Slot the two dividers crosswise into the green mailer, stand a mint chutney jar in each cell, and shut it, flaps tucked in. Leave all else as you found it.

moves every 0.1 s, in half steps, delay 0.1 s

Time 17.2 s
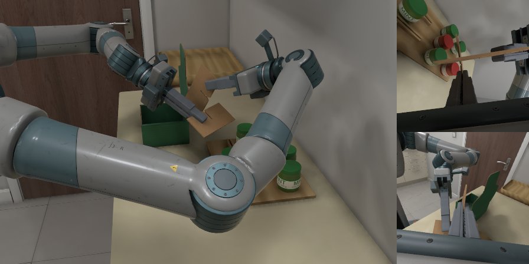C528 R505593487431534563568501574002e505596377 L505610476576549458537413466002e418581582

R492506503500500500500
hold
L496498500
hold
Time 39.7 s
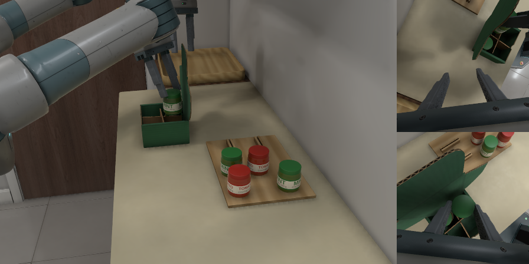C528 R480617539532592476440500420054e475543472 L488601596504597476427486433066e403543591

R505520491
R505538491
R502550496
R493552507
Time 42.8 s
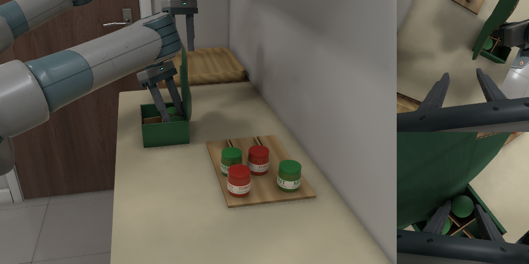C528 R482635538532591475440500420058e478552472 L488601596504597476427486433066e403543591

R501414422496452518500
R501430400492436523507
R504444385492428527500
R509454381491424529510
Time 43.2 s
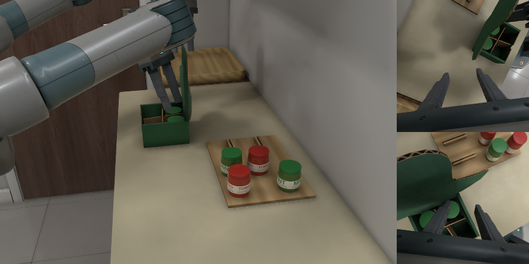C528 R482621525529594482467493406065e490542454 L488601596504597476427486433066e403543591

R524464383491424529500
R540476388492422527503e564502364
R563492394494424525500e558516362
R583508400494424523500e552530361
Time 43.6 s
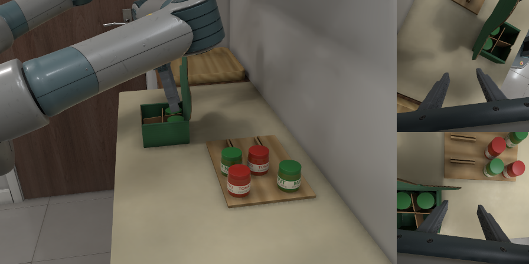C528 R487615506520597490513487402071e502541430 L488601596504597476427486433066e403543591

R602522406496428522500e544546367
R613530415498430520500e535552378
R618534423500432520500e526554391
R616534431502436518500e518552408
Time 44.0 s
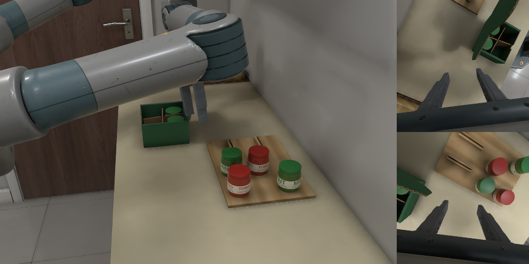C528 R504619491510599495555490417071e509548408 L488601596504597476427486433066e403543591

R601528445506446518500e512546429
R581520459505458514500e506532453
R548512476505474510500e504524476
R521504488e501510492
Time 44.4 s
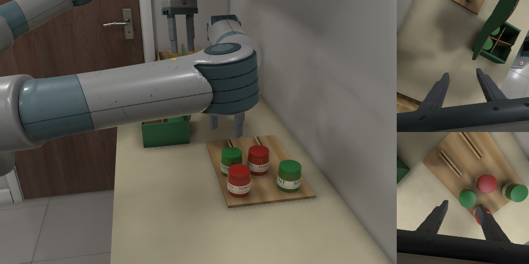C528 R521624482501600499578499437071e510555397 L489601596504597476427486433066e403543591

Re500504502
hold
hold
R498508500500500498500
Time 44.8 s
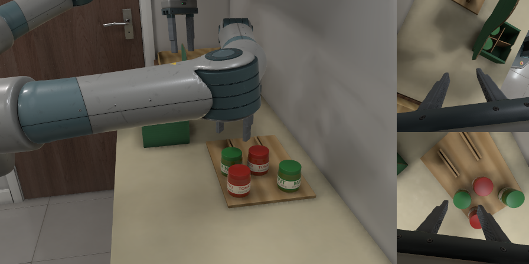C528 R523624481500600500580500440071e510555397 L488601596504597476427486433066e403543591

R498518502
R498530502
R498536500
R498538498
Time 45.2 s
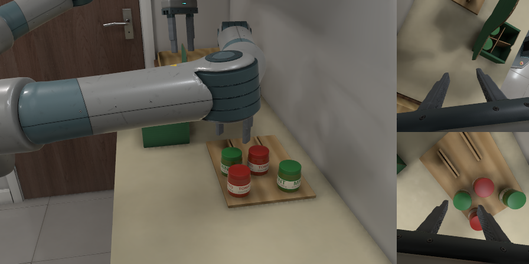C528 R523628482500600500580500440071e511557397 L488601596504597476427486433066e403543591

R498536498
R498534498
R498532498
R498526498
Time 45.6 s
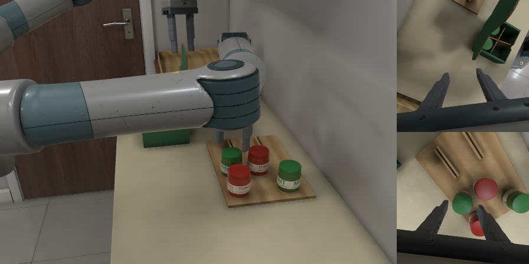C528 R523634482500600500580500440071e511561398 L488601596504597476427486433066e403543591

R498520498
R498516498
R498512498
hold
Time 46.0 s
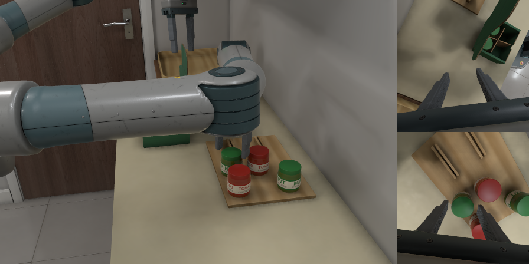C528 R523638482500600500580500440071e511563398 L488601596504597476427486433066e403543591

hold
hold
R500498498500500500460
R500498498500500500460
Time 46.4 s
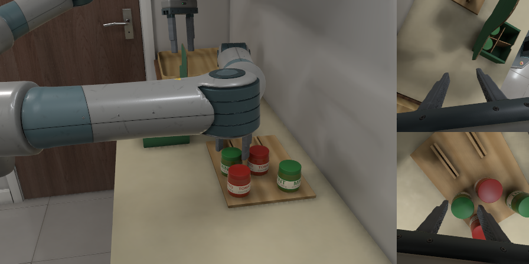C528 R523639482500600500580500440069e511563398 L488601596504597476427486433066e403543591

R500498498500500500460
R498498498500500500490
R498498498500500500490
R498498498500500500490
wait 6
R498498500
hold
hold
R496466500
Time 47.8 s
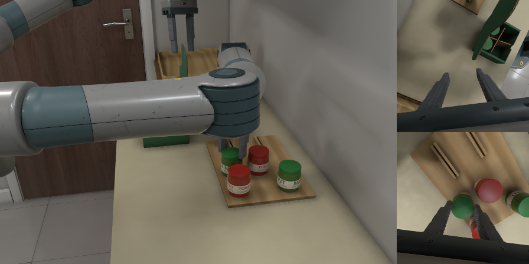C528 R523639482500600500580500440054e511563398 L488601596504597476427486433066e403543591

R492434503
R469398515e495442516
R440386526
R408396547
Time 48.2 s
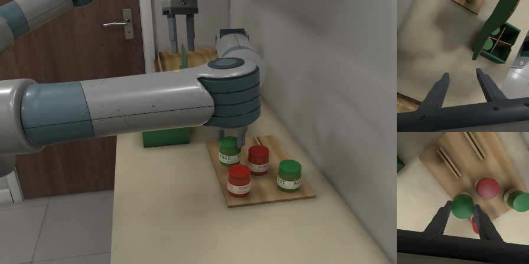C528 R519626484500600500580500440054e510555399 L489601596504597476427486433066e403543591

R389418560
R378444573
R375460580e483470596
R375472588e478474606
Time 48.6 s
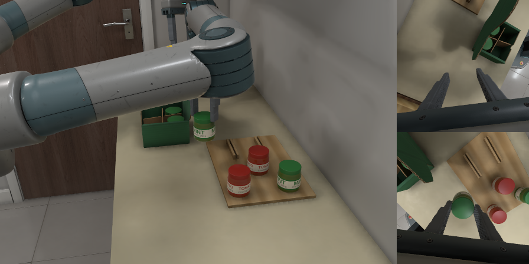C528 R499614496500600500580499440054e508548411 L488601596504597476427486433066e403543591

R380482595e470480617
R387494607e463494628
R398506616e456504635
R407514623e448512637
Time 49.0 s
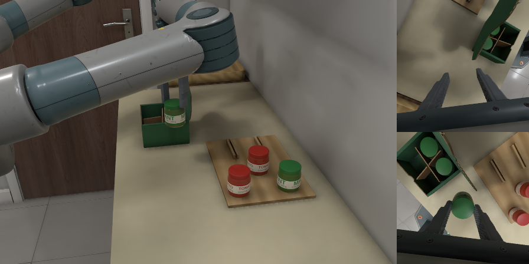C528 R479613514500600499580499440054e502545432 L488601596504597476427486433066e403543591

R415520622e442516632
R427520607e444516612
R441516584
R464508549
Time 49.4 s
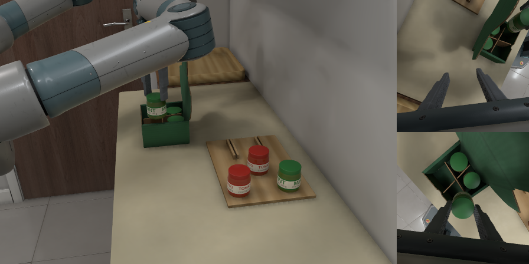C528 R466617533500600499580499440054e493547453 L488601597504597476427486433066e403543591

R484502522
hold
hold
hold
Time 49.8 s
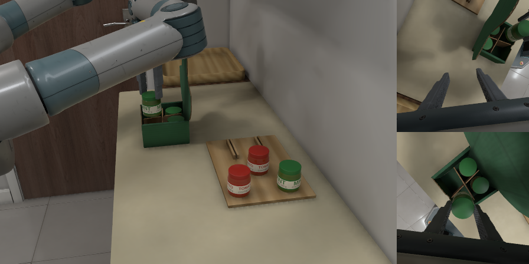C528 R464617536500600500580500440054e491548456 L489601596504597476427486433066e403543591

R497506492
R495518488
R495536488
R499548494
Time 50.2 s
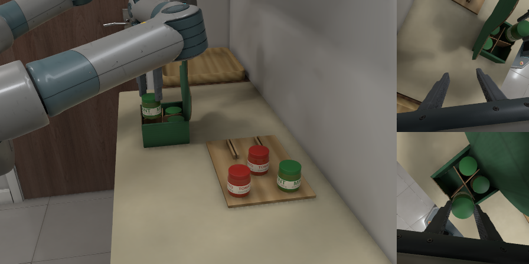C528 R464620535500600500580500440054e492549455 L488601596504597476427486433066e403543591

R509552511
R518550524
R518542522
R509536509
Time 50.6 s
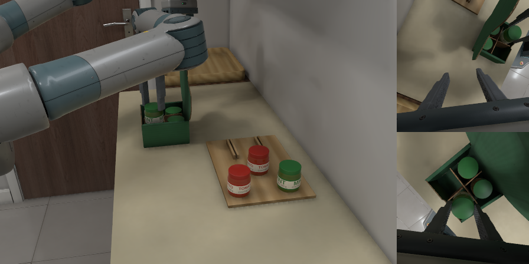C528 R466630539500600500580500440054e491556457 L488601596504597476427486433066e403543591

R495530490
R486530479
R486534479e505516493
R493536487
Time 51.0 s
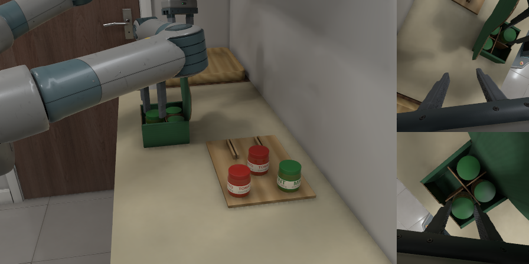C528 R465636537500600500580500440054e492559457 L488601596504597476427486433066e403543591

R497530494
R500520498
hold
R500504496500500500510
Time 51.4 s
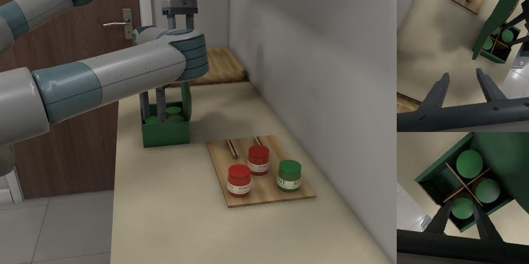C528 R465641537500600500580500440054e492561457 L488601596504597476427486433066e403543591

R498500496500500500504
hold
hold
hold
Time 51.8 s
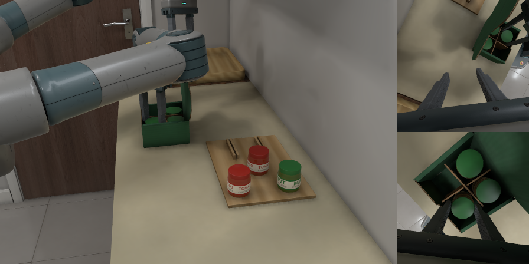C528 R465641536500600500580500440058e492561457 L488601596504597476427486433066e403543591

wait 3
R500466498
R501434494
R516410474502508500500
R531408447500520500500
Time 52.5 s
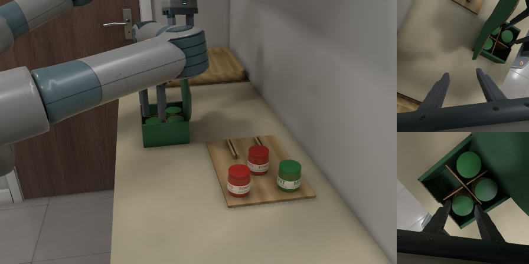C528 R465633536500600500579500439058e493557455 L488601596504597476427486433066e403543591

R556422415500532500500e543448416
R572438391500540500506
R583450376500546500500
R587458372500548500510
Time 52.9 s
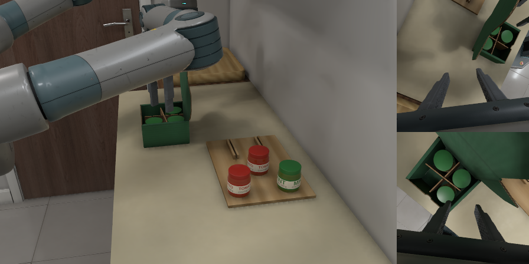C528 R477621519501600501565500424064e501549438 L488601596504597476427486433066e403543591

R593462375498550500500
R597470379498552500503e531482375
R608484386498556500500
R617496393500556500500
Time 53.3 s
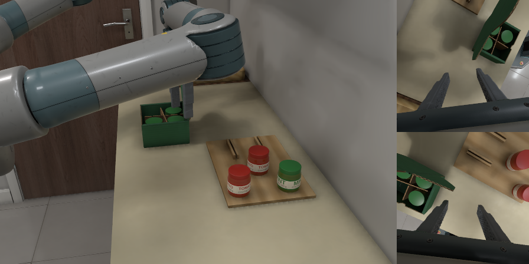C528 R494616499501600500538500408071e507545415 L488601596504597476427486433066e403543591

R624508402500558500500
R628516408500558500500
R633520416498560500500e506516429
R635520419498562500500
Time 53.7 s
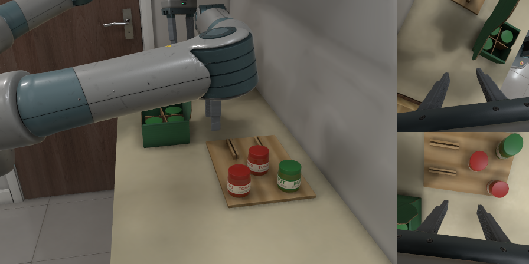C528 R516618483500600500504500400071e509548398 L488601596504597476427486433066e403543591

R638518425500564498500
R638518427500564498500
R640518431500566498500
R637518433500564498500e502516496
